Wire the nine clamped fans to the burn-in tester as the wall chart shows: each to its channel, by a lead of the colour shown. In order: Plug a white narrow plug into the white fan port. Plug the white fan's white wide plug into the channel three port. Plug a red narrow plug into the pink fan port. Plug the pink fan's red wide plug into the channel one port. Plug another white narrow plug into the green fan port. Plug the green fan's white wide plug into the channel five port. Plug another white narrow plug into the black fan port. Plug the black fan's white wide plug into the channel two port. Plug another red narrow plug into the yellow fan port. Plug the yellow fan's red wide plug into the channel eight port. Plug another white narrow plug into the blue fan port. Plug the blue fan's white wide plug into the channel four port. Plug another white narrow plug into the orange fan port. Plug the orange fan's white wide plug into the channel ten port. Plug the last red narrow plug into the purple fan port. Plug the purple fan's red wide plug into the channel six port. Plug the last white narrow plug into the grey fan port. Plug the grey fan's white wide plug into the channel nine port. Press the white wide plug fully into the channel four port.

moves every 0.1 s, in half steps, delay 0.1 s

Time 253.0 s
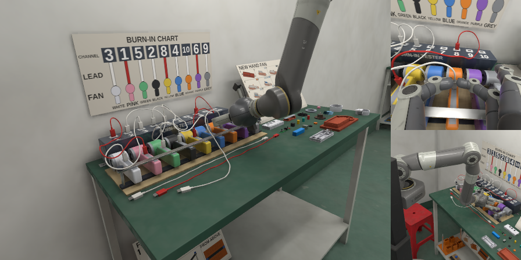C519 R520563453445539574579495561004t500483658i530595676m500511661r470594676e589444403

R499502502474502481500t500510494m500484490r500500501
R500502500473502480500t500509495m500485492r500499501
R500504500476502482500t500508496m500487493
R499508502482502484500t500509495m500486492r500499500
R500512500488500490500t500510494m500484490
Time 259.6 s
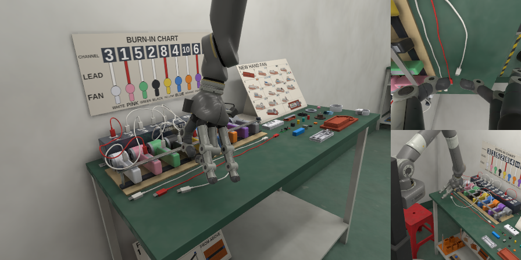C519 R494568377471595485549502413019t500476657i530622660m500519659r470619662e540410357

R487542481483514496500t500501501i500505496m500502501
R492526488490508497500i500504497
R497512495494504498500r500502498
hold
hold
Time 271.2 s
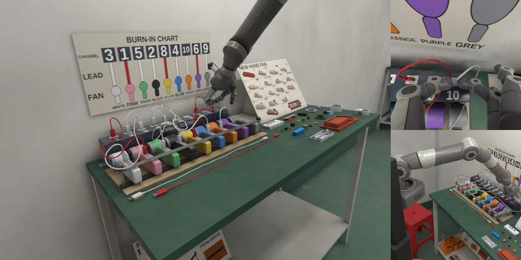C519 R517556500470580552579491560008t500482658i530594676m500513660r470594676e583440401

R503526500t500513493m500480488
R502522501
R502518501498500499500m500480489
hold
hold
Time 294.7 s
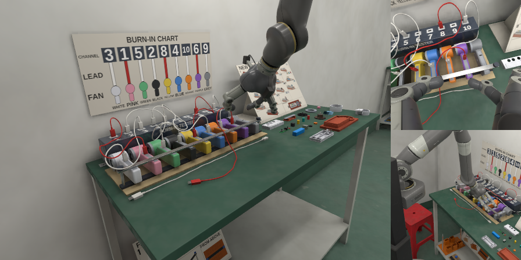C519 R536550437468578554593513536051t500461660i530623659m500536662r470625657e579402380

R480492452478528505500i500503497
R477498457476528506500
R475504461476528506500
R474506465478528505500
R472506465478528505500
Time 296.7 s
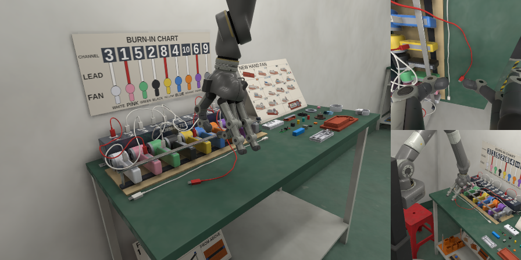C519 R508556394478597500559514421025t500475658i530621660m500523660r470625657e548401356

R477530468479524506500t500502500i500504496m500498500r500499500e489526519
R478538471481524504500t500501499i500503497m500494498r500499501e488534524
R478548471480522502500t500500501i500505496m500500502r500505495e487542528
R479552472480520502500t500502499i500504497m500497499r500505496e484546528
R482554472482520503500t500501500m500502501r500505496
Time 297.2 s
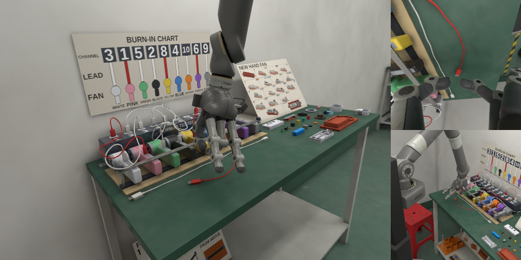C519 R501567385473596487539498408019t500477658i530621661m500519659r470621660e544409361

R484546476485518503500i500503497
R490532484490512502500r500503497
R492516491496506502500
R498506496
hold
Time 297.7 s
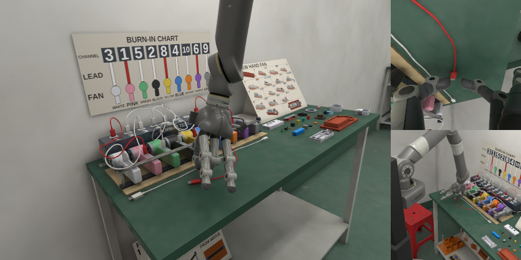C519 R498576380470593481527489404019t500477658i530624657m500520660r470625657e540419366

R502500501
hold
hold
R500504500
R500510500498498499500
R500520500
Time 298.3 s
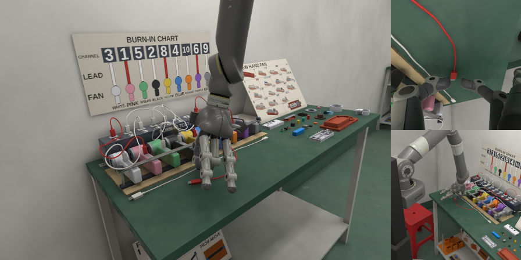C519 R498577380470593481528489404019t500477657i530624657m500520660r470625657e541419367

R500526500499496502500
R500526500
R500520500500498500500
R498516499
R498512499
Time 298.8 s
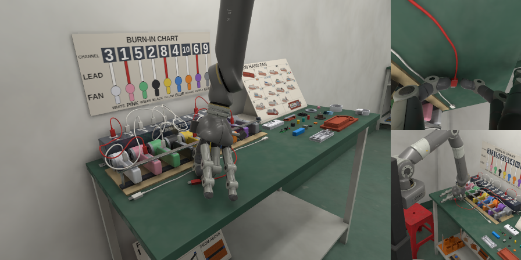C519 R498583380471593479530488405019t500477657i530624657m500520660r470625657e539425369

R500508500
R501508498t500499501
Rt500499502
Rt500498503
Rt500503502m500496500
R503506497
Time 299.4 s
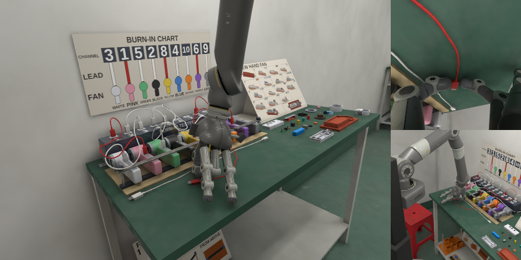C519 R497584381470593480530489405018t500479656i530624657m500520660r470625657e539426369

Rt500503502m500496501
Rt500503501m500496500
Rm500495500
Rt500502501m500495500
Rt500498501m500499499
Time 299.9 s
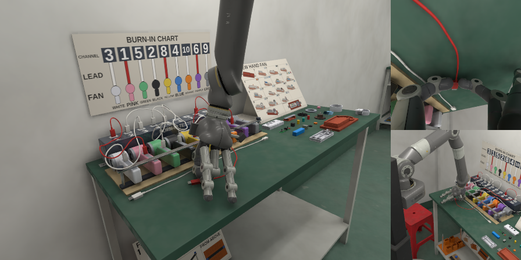C519 R498584381470593480530489405009t500482657i530624657m500515660r470625657e539426370

Rt500501500i500496503m500496497r500496504
Rt500501499i500493506m500494496r500493506
Ri500492506m500495497r500493506
Rt500502500i500492506m500494497r500492506
R503502497i500492506r500492506
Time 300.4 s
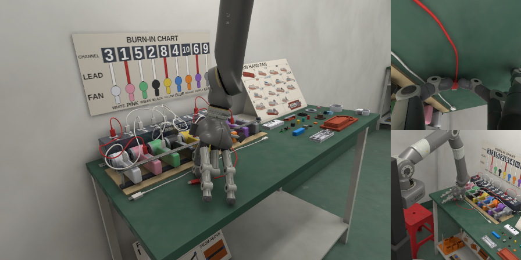C519 R498584381470593480530489405009t500482656i530619662m500514660r470619662e539426370

R503496497i500492505r500492506
R503490497t500503500i500492505r500492505
R500482497i500492505m500496498r500492505
R500476500t500503499i500493504m500498499
R500478500i500497502
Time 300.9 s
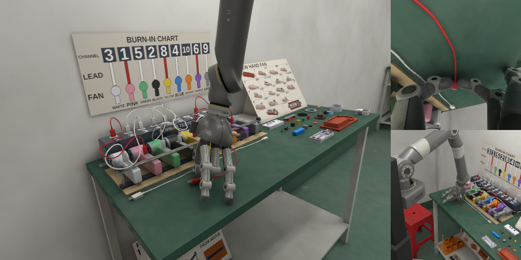C519 R498582380471593479530488405008t500481658i530607669m500513660r470607670e539424368

R500484500i500501499r500501499
R500490500i500504498r500503498
Ri500505497r500504497
R500500500
hold
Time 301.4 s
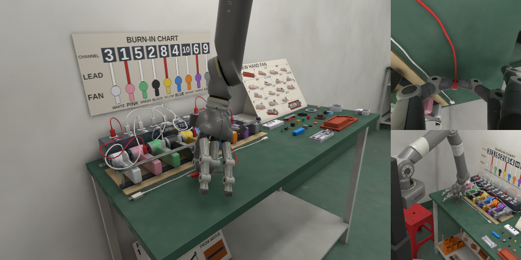C519 R498578380471593479530488405008t500482658i530607670m500514660r470607670e540421367

hold
R499488504504498501500t500504498i500499501m500495498r500500501
R495472509509494502500i500494504m500494497r500494504
R491452516517488504500t500505497i500492505r500492505
R488434524526484506500i500492505m500493497r500494504e527438478
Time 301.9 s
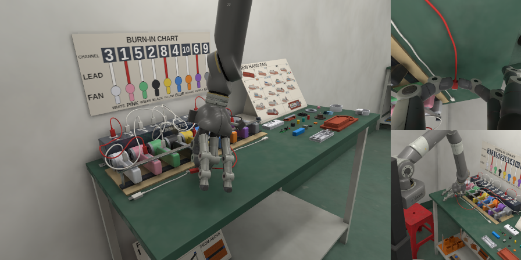C519 R497574382470594483534494406008t500482658i530606670m500514660r470606671e540418366

R486424525529482506500i500493504r500495503e533432473
R486420525530482505500t500506497i500495503m500491496r500496502e536434470
R485420527530482505500m500489495r500498501e540438474
R485422530529480506500t500507496i500498501m500488494r500498501e544446482
R487428531530480505500t500508495i500499500m500487493r500498501e543454486
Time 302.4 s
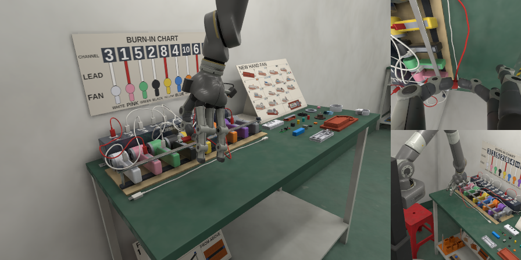C519 R493552390466594504549522416008t500482658i530598675m500514661r470600674e550401359

R487434531531480503500t500509495m500485492e543462492
R487442534530482502500i500499500e543472499
R489450538528482500500t500510494i500498501r500499500e537480505
R488456542530482499500m500485491r500499500e529486506
R489464543531482495500e519492506
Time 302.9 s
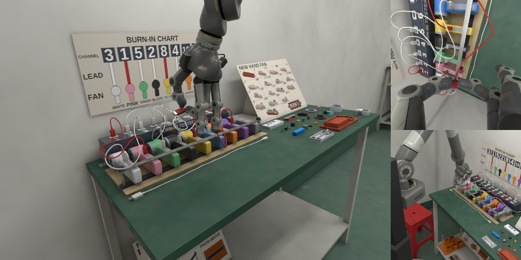C519 R490536400461589524563544436008t500482658i530596676m500514661r470597676e561391357

R490472546531482495500r500498501e509498505
R493480549531482492500e500504506
R491486550532484490500e493508505
R493492552532484490500e489512507
R493494552532484490500e488514511
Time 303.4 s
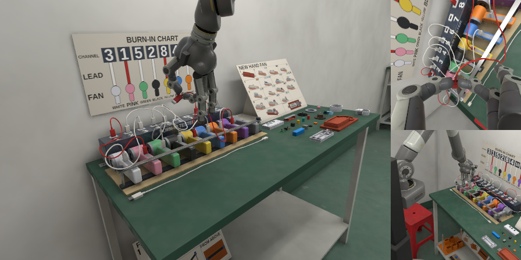C519 R487530414462582543576554463008t500482658i530595677m500514661r470595676e563391358

R494494553530484489500
R494492553530484489500
R494494553530484489500
R494494553532484490500
R494494553532484490500
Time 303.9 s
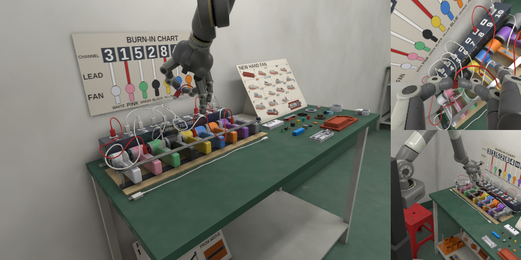C519 R486528429462571559585552492008t500482658i530595677m500514661r470595676e559395361

R494496553530484489500
R494496553530484489500
R493504552532484487500t500510495m500484490
R491510550530484486500
R491516548529484485500
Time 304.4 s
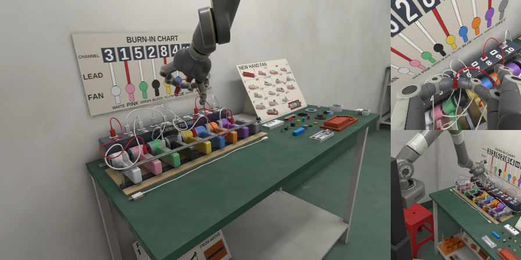C519 R484527444459557572590539520008t500482658i530595677m500514661r470595676e555402366

R490522546529484485500
R485530545529484485500
R485538545528484482500
R484542544527484481500
R485544542527486481500
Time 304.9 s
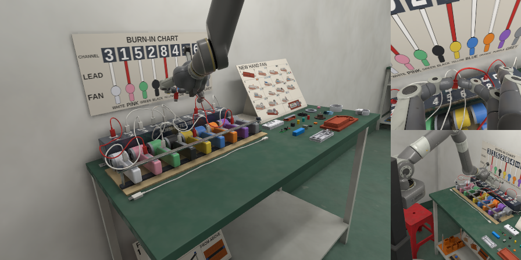C519 R480535457456544578589516542008t500483658i530595677m500514661r470595676e548416372

R486546538524486481500
R486546532521488484500
R491540526516492487500
R494534516509494492500
R498528506
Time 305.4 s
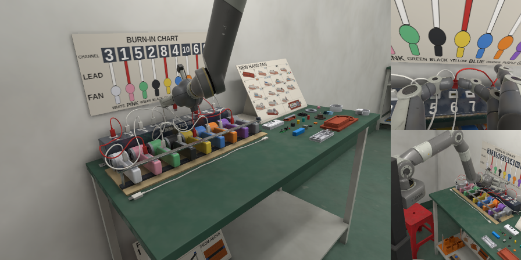C519 R476546467453535581585493553008t500483658i530595677m500514661r470595676e541434376

R500526500t500509496m500485492r500499500
R500518500500500500500t500506497i500499500m500490494
R500510500t500505497m500491495
R500504500t500506497m500490495
Rt500507496i500501500m500489494
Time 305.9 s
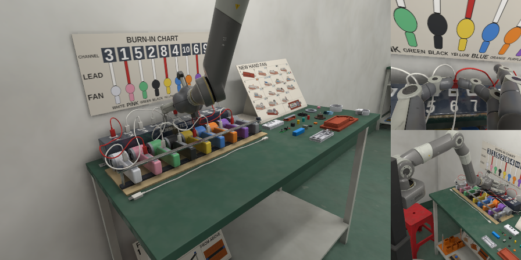C519 R476551467452535581584491553008t500482659i530594677m500514661r470594676e540440377

Rt500508496m500487493
Rt500509495m500486492
Rt500510494m500484490
R500502500t500508496m500487493
R500506500
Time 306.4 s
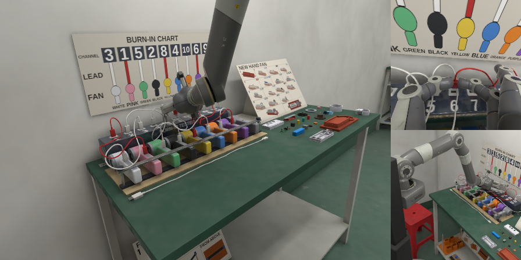C519 R476551467452535581584491553008t500482659i530595677m500514661r470594676e540440377

R500510500
R501514498t500508495
R501514498
R500512500t500509495m500486492
R499506502t500508495m500487493
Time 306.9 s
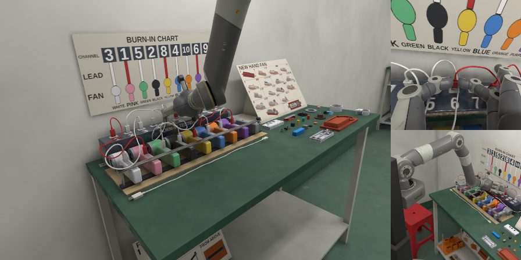C519 R476554467452535581584491553008t500482659i530595677m500513661r470594676e540442377

R500506500t500506496i500499500m500491495
Rm500490494
Rt500507496m500488494
Rt500508495i500501499m500487493
Rt500509495m500485492
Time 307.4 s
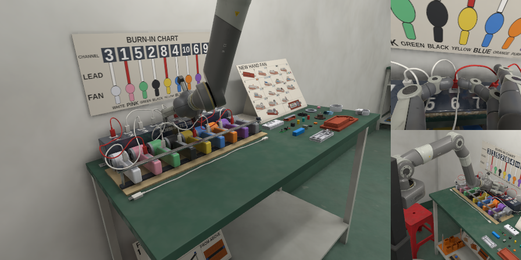C519 R476555467452535581584491553008t500482659i530594677m500513661r470594676e540443378

Rt500512493m500482489r500501500
R500504500497500497500t500513492m500480487
R500502500493500496500m500479487
R502502501486502491500r500499500
R500502503479502488500
R500502503476502485500
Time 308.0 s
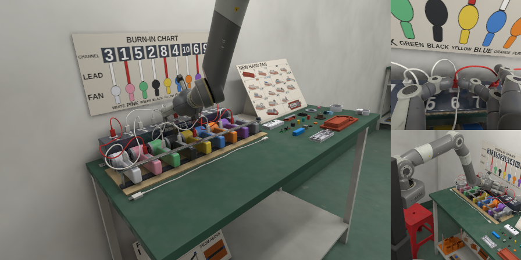C519 R476555467454540579584491553007t500482659i530595676m500513661r470595676e540441377

R502502501475502484500
R502504501473502482500t500511494i500499501m500484491r500499500
R502504504473504482500t500511493m500483490
R502504504473504482500t500513492m500481488r500501500
R499504504473502482500t500514492m500479487r500501500
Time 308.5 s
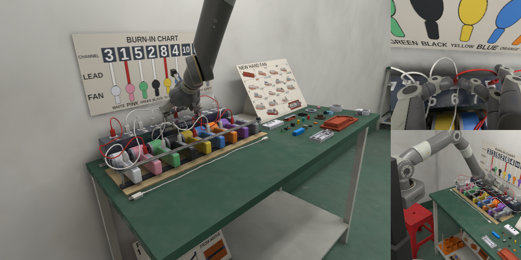C519 R476555467463564567584492554008t500482659i530594676m500513661r470593676e538433372

R499504504477502483500
R500508503482502487500i500501499
R502514501489502491500
R502520501494502495500
R500524503
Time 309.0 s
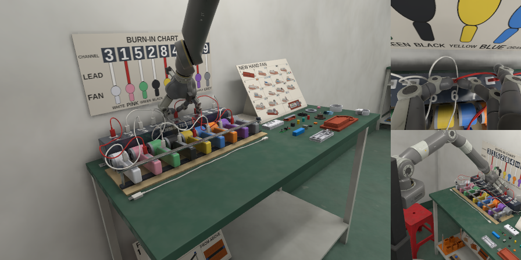C519 R476556468473580554584492554008t500482659i530594676m500513661r470594676e531437365

R502528501
R502528501
R502526501
hold
hold
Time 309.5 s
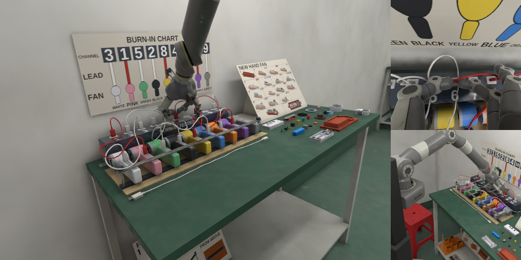C519 R476557468473580553584493554008t500483659i530595676m500514661r470594676e531438366

R502528501
R500530503
R499532502
R499534502
hold
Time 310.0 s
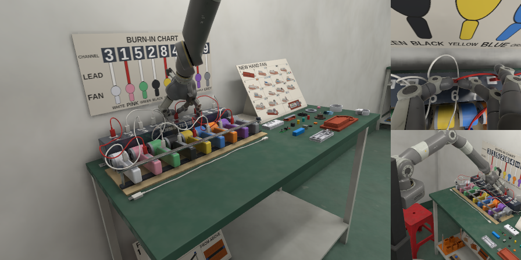C519 R476557468472581553584494554008t500483659i530595676m500514661r470595676e531438366

hold
hold
R500530500
R500526500
R499520502
R499514502
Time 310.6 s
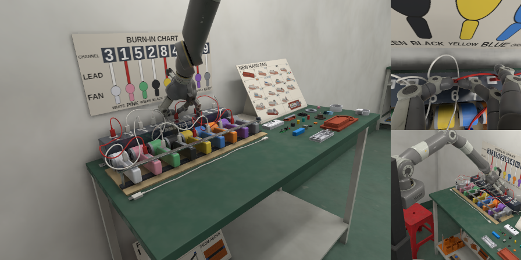C519 R476557468473581552584494554008t500483659i530595676m500514661r470595676e531438366

R499508502
R499502502
R499498502
R499496502
Rt500512493i500499501m500480488
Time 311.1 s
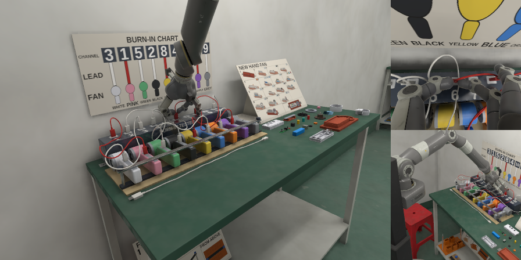C519 R476557468474581552584493554007t500483659i530595676m500514661r470595676e530438365

Rt500511494m500482490
Rt500512493m500481488
Rt500513492m500479487
Rt500514491m500478486
Ri500501499
Rt500510493i500508496m500484489r500508496
R500500500t500503497i500519490m500495495r500517491
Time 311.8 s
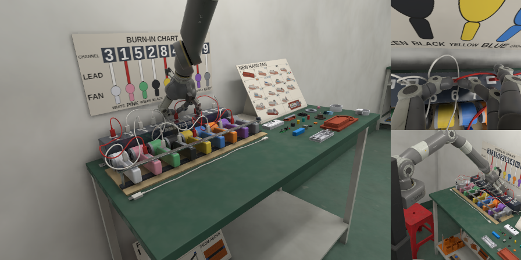C519 R476557468474581553584492554007t500483659i530594676m500514662r470595676e530438364

Rt500498499i500520488m500503498r500522487
Ri500516489m500504498r500522485
Rt500497499i500514490m500504499r500515488
Ri500511491
Ri500508494m500501500
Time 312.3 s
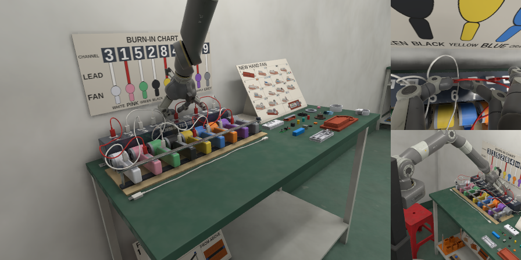C519 R476557468474581553584492554012t500481658i530619661m500517660r470622659e530438364

Rt500498500
hold
Rt500498501r500501500
R500496497
R501490493
R506478487t500498501
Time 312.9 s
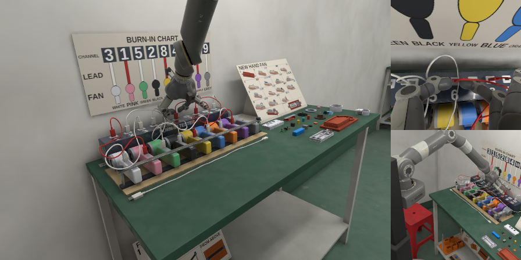C519 R476556468474581553584492554014t500480657i530625657m500518660r470625656e530437364

R511466478t500497501m500501500
R508458472499500502500t500489500m500509500
R503458466495500506500t500483501m500518502
R497462461490500512500t500483505m500518505
R491466458486500517500
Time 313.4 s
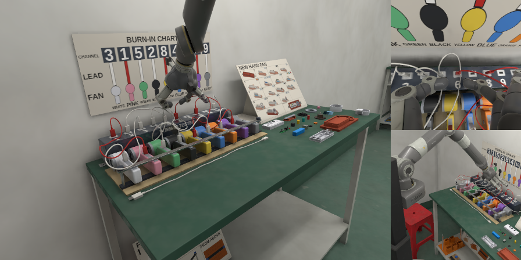C519 R477546460471581551584496554037t500469659i530625657m500529661r470625657e533425361

R486468454483500520500
R485468453482500521500t500498501
R485470453482500521500
R485470456483498520500
R487476466486498517500
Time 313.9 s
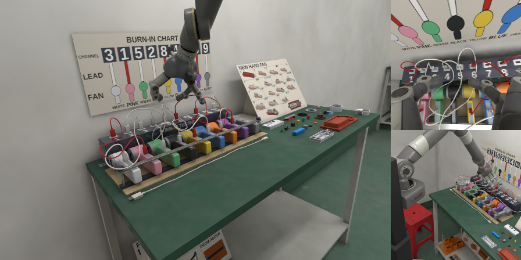C519 R473537447456581540583520552053t500461663i530625657m500537665r470625657e550411369

R491484477490498512500
R495492488494500508500
hold
hold
hold
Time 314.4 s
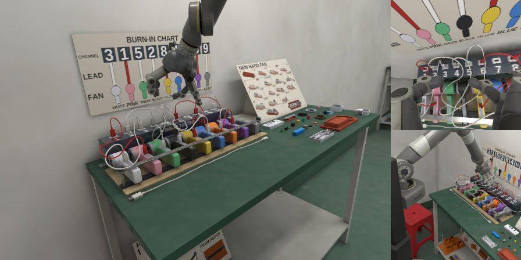C519 R471534442450579535581529551053t500461663i530625657m500537665r470625657e559408375

hold
hold
hold
R512498492500496497500t500502498m500497496
R525498482501492493500t500512495m500488495
R546494471502488488500
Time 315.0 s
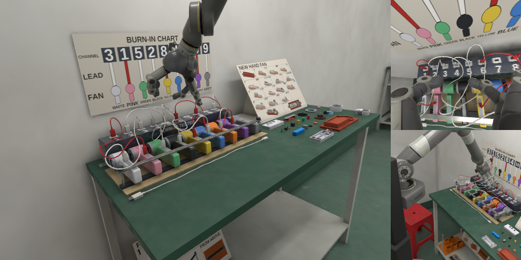C519 R472534441450580534581529552052t500461662i530625657m500537664r470625657e560408375

R563494459502486486500m500490498
R576494454501482483500
R581494451500480482500m500495500
R578496454500480482500t500506501m500495500
R575500458501480480500t500504500m500495500
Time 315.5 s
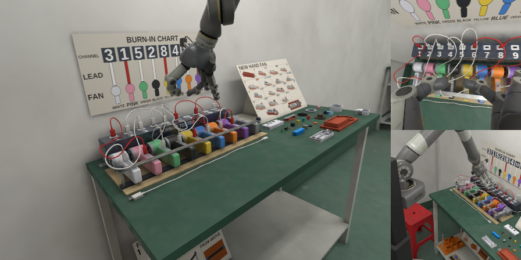C519 R490533430457585529575517564028t500472657i530625657m500524660r470625657e567397369

R575506464500478479500t500504500
R573510470500476479500t500503500
R571514479498476477500t500499500
R568518487499476476500t500501499i500498501m500495498r500498501
R565522495499474476500t500502500i500499500m500500501r500500499
